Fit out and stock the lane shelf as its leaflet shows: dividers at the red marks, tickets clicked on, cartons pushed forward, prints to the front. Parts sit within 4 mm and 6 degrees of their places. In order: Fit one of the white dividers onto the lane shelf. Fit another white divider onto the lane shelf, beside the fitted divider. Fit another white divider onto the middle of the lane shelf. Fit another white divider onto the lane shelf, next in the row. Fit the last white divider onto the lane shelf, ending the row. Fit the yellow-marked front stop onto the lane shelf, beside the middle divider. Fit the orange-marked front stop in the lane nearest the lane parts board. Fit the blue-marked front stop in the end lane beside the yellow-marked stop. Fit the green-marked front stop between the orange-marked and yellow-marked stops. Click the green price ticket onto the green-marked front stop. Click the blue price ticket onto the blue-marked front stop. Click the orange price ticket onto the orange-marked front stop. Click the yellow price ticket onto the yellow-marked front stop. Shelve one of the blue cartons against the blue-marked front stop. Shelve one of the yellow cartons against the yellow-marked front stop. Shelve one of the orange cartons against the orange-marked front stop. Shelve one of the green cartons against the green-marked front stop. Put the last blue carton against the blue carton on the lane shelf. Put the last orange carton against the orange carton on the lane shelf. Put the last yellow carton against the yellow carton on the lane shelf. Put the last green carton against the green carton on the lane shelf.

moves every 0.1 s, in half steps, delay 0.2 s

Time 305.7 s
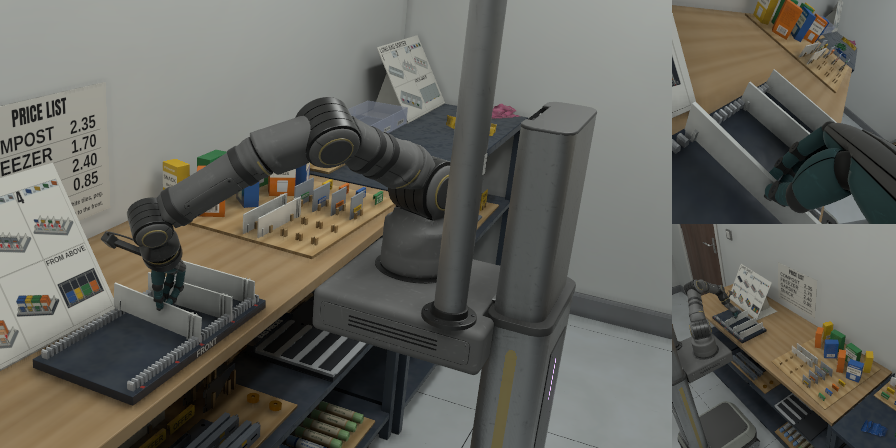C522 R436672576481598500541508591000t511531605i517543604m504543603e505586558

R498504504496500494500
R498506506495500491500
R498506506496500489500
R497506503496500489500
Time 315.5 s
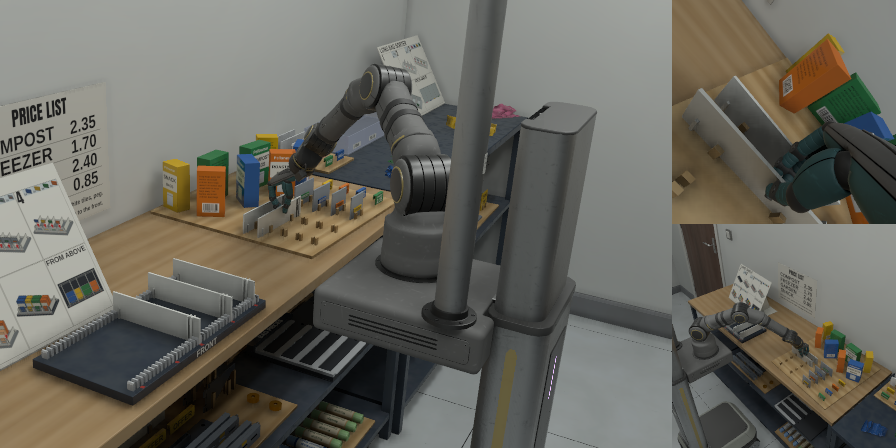C522 R479678721507600504412504547000t511532604i517544604m504544603e532586652

R500452500e491474481
R499458502e492478483
R498472499e496486489
Re498492495
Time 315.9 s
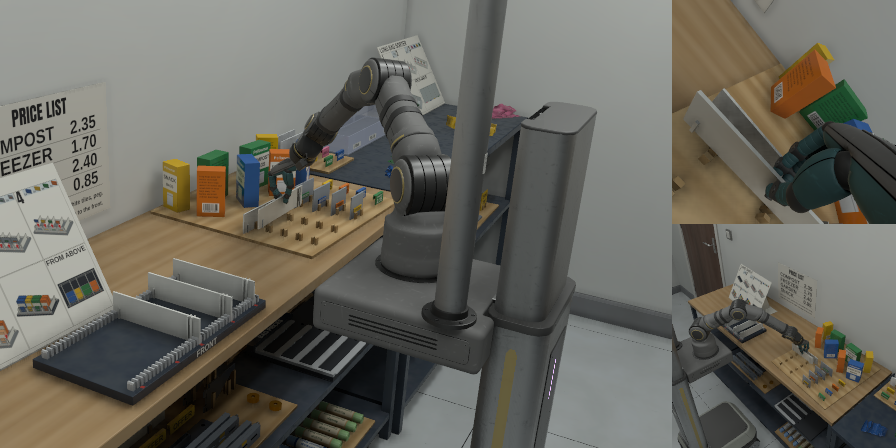C522 R479671720507600504412504547000t511532604i517544604m504544603e531582649

hold
hold
hold
R489488491496502498500
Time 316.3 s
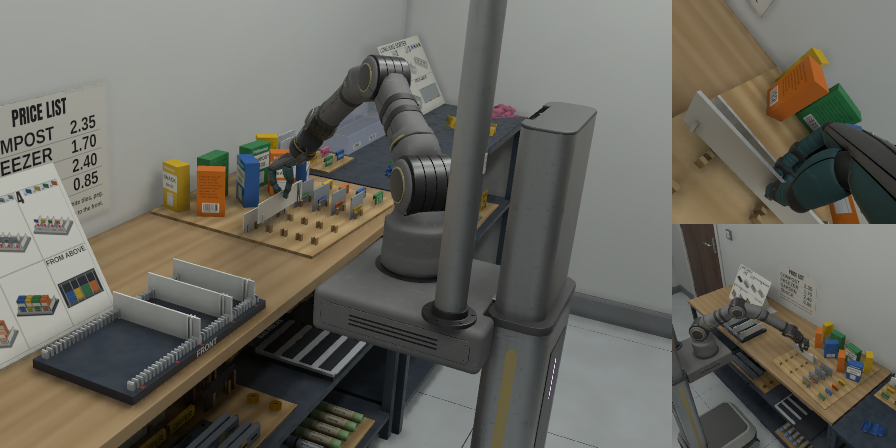C522 R479669720507600504412504547000t511532604i517544604m504544603e531581648

R475478476492502499500
R452458455485504500500
R434444437476506501500
R414428417470508500500
R404422404466510498500
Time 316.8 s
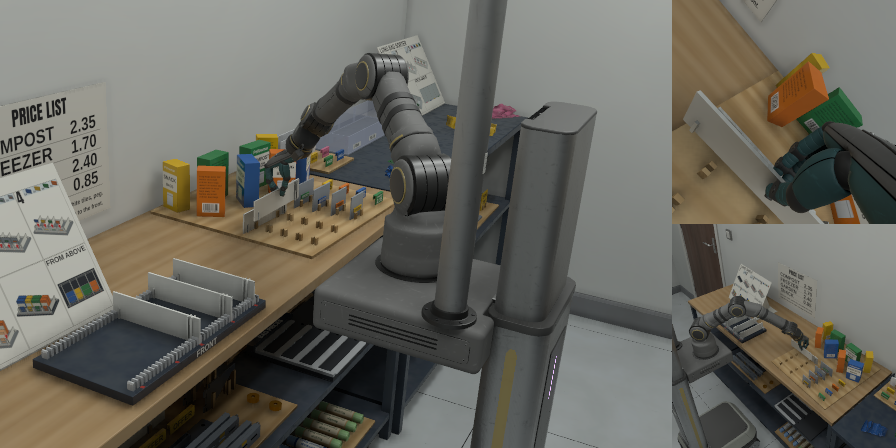C522 R475666716507600499413507548000t511532604i517544604m504544603e527579645

R400422394465512496500
R399428385463514495500
R401438377463516491500
R404446369462518488500
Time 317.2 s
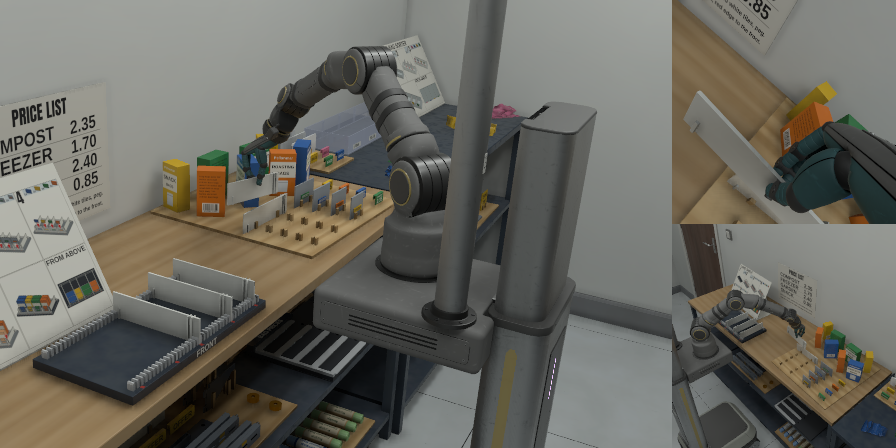C522 R460654701508598482415516551000t511532604i517544604m504544603e520575638

R409456363463518484500
R414462356463520480500
R420468352467524475500
R426472348471526470500
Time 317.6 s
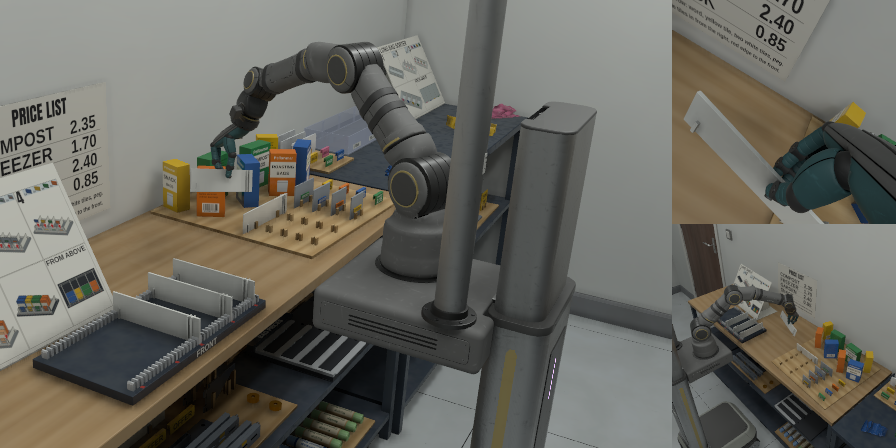C522 R445646680511592462422532554000t511532604i517544604m504543603e513574630

R434476343475528467500
R440480340478530465500
R450484337483534462500
R456488333491536461500
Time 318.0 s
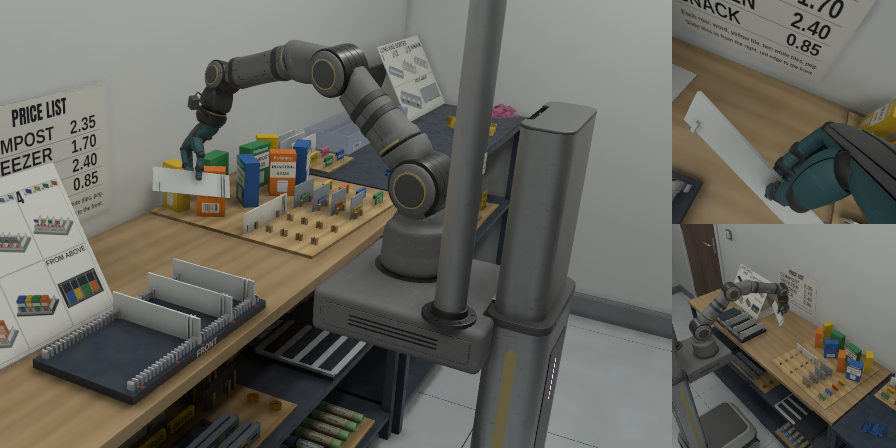C522 R434641656518582446436551557000t511532604i517544604m504543603e506575622

R466492331498540458500
R474496328506542457500
R484504325514546458500
R492510327524548460500
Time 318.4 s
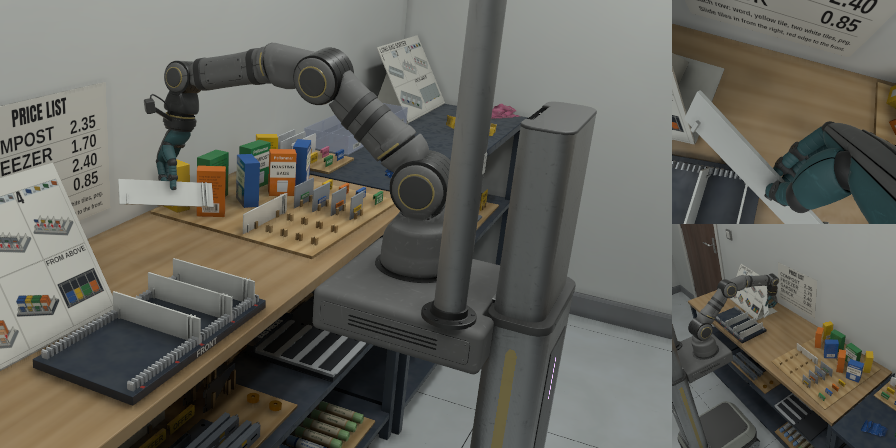C522 R427639630523575438460566564000t511532604i517544604m504543603e499576610

R503516325533552464500
R511522328542554468500
R521534330551556476500
R528544338558556486500
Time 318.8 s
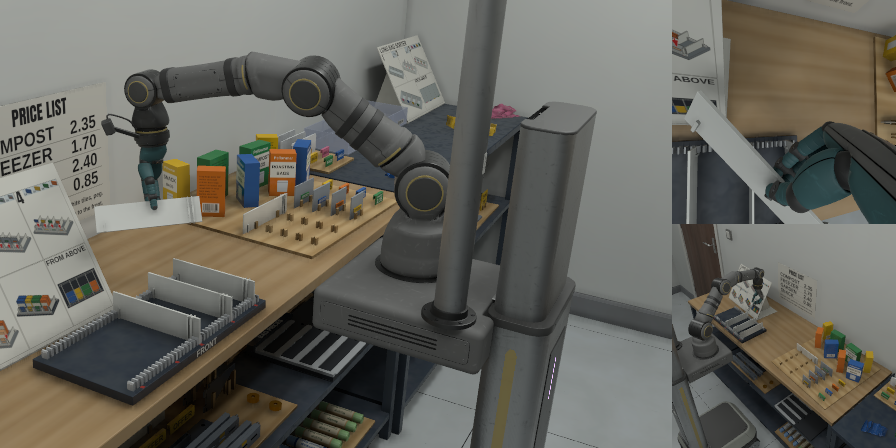C522 R425641603523577441493562578000t511532604i517544604m504543603e496578595

R535564347564556497500
R538582360565552506500
R539596378562546513500
R537600398556540517500
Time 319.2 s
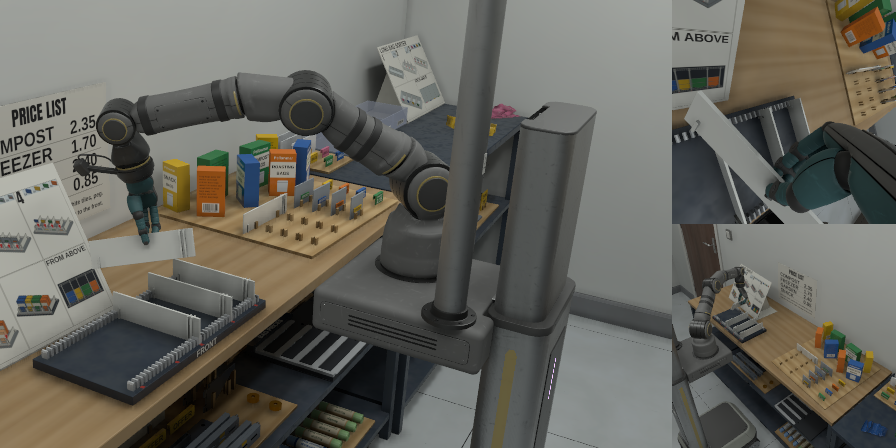C522 R429649578515591461523535591000t511532604i517544604m504543603e496583577

R531586424543530516500
R524566445531522513500
R515540470
R508520486509506504500
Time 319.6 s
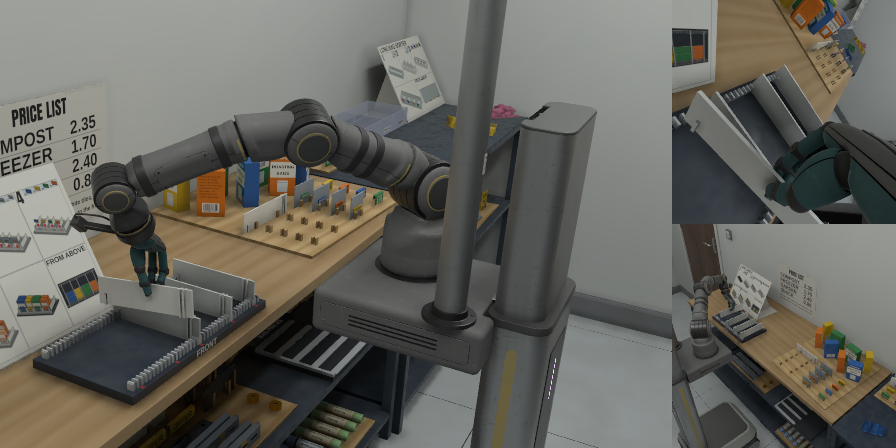C522 R434664563503599487540511591000t511532604i517544604m504543603e497592564

hold
hold
hold
hold
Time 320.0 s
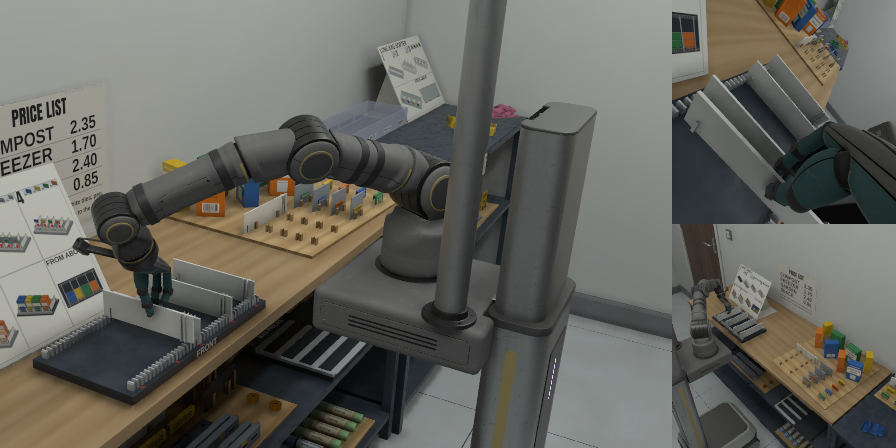C522 R435668560500600493543507590000t511532604i517544604m504543603e497594562

hold
R501498503
R500498504
hold
hold
R501498503
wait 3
B503502500
B512506500
B521509499
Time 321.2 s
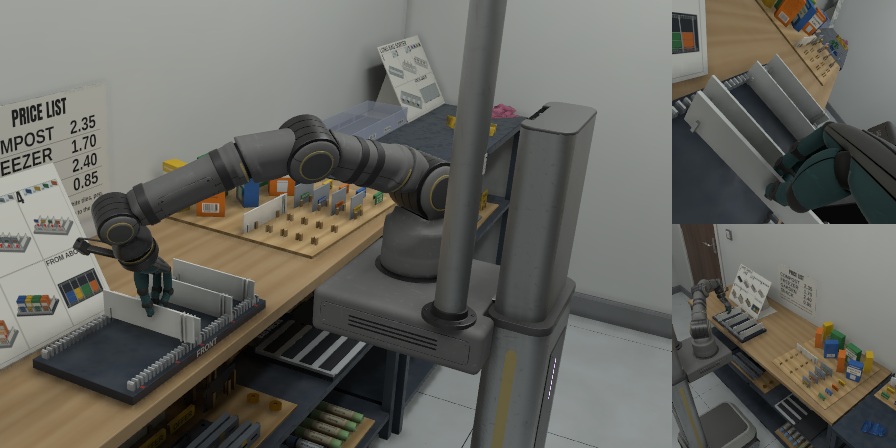C522 R435668561500600493543507590000t511532604i517544604m504543603e497594562

B521509499
B511506500
hold
hold
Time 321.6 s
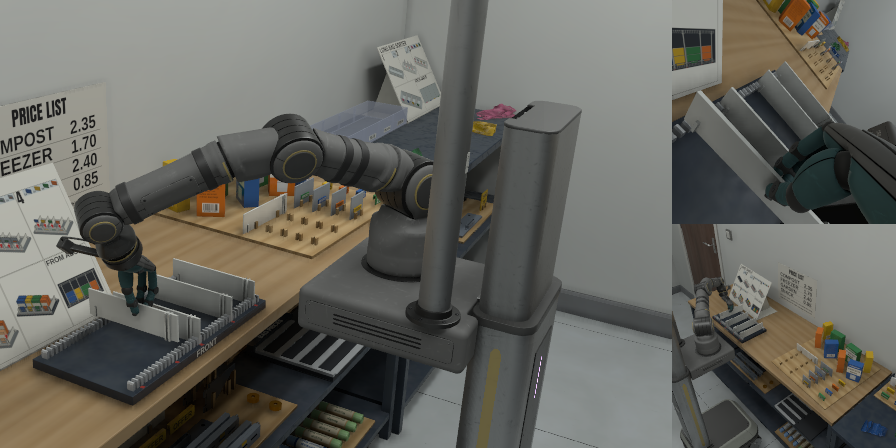C522 R426668561500600493544506590000t511532604i517544604m504543603e489594563

hold
hold
hold
hold
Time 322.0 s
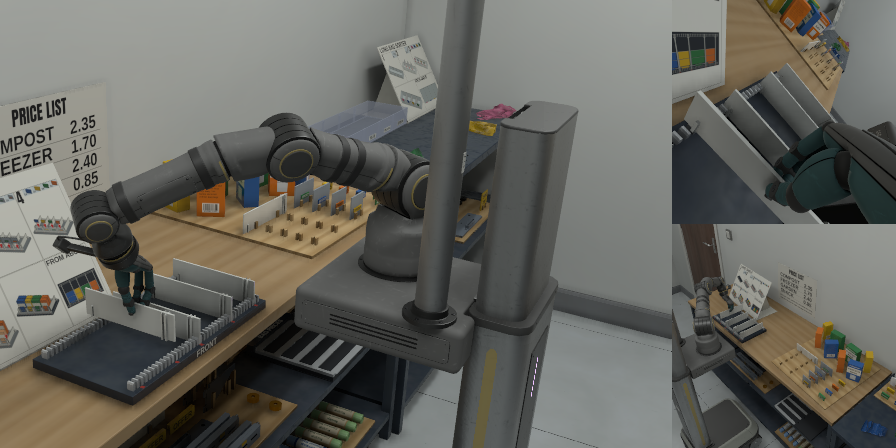C522 R427668561500600493543507590000t511532604i517544604m504543603e489594562

R503504499502498510500
R505512498504498517500
R506516496506498518500
R505516498
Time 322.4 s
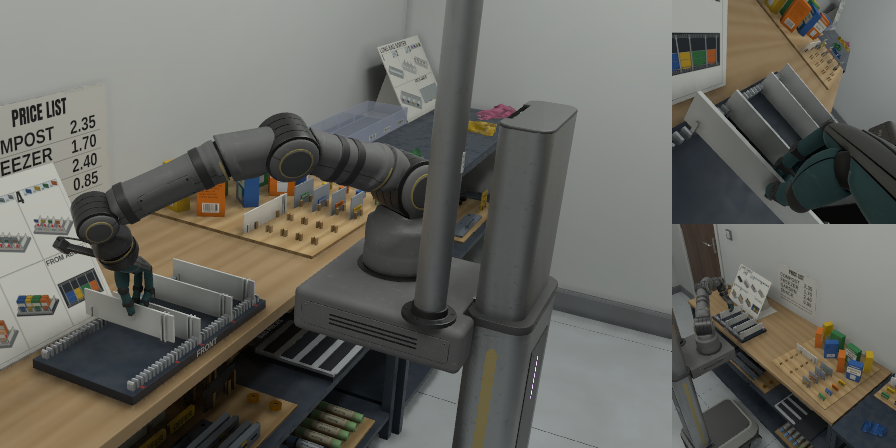C522 R427668561496600494543507590000t511532604i517544604m504543603e490593562

R500516500
R499518502
R499520502
R501518503
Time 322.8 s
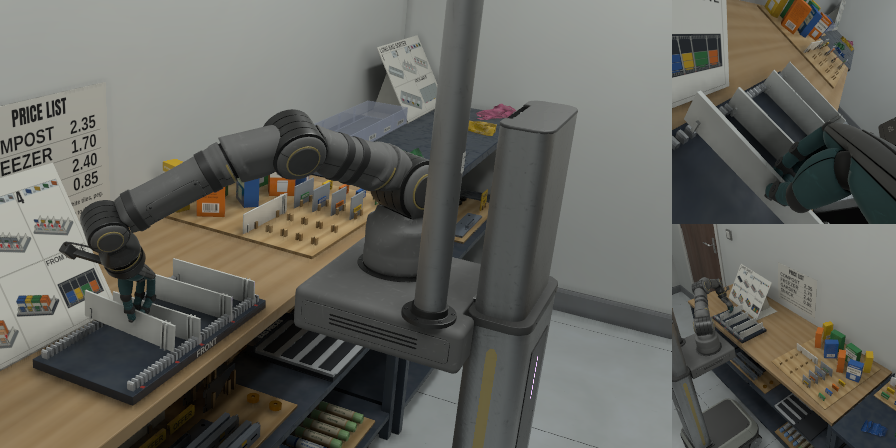C522 R427671560491600496542508590000t511532604i517544604m504543603e492592560

R506514501
R509508499
R508504497
hold
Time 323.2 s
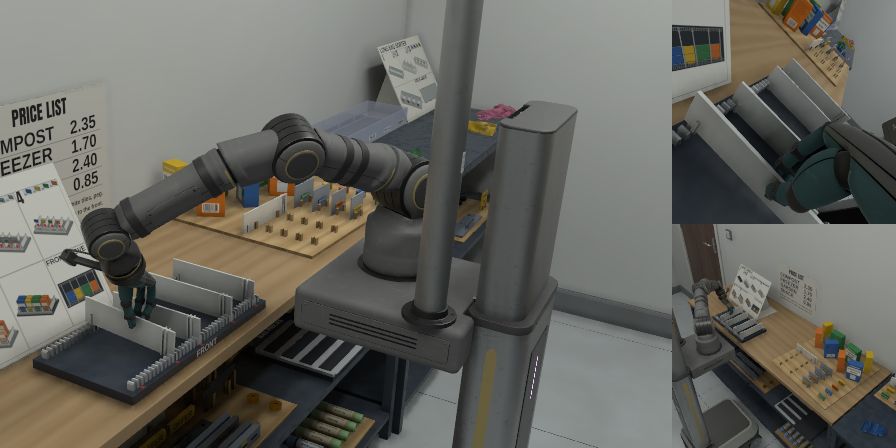C522 R428674560491600496542508590000t511532604i517544604m504543603e491593560

hold
hold
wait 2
R501502503497500497500
R498504504496500494500
